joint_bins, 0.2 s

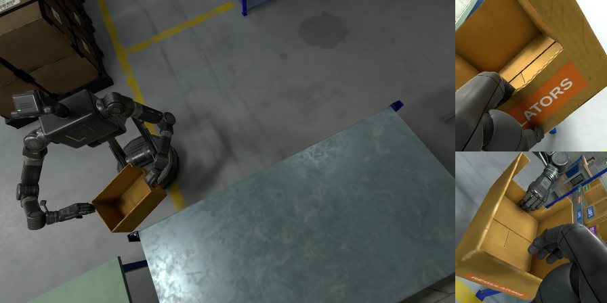R joints 47 49 -27 104 100 -85 -64, 453 -198 875, 18 18 -97, -16 98 16, 75, tips 15 0 125, 21 90 126, 4 90 125, -13 91 122, -28 104 102. L joints 16 33 -13 110 72 -78 -57, 408 165 723, 11 -14 -98, -18 97 -16, 0, tips 16 -37 124, 19 -52 125, 4 -50 124, -13 -49 121, -27 -52 108. Torso joints 217. Base. Camera 972 597 2123, -35 5 -94, 43 90 -12

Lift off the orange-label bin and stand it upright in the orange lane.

103 141 151 144 114 171 140 193 128 129 128 128 128 128 128 128 128 128 128 128 128 128 128 94 129 157 151 117 151 146 1 128 128 128 128 128 128 128 128 128 128 128 128 128 128 128 128 128 128 128
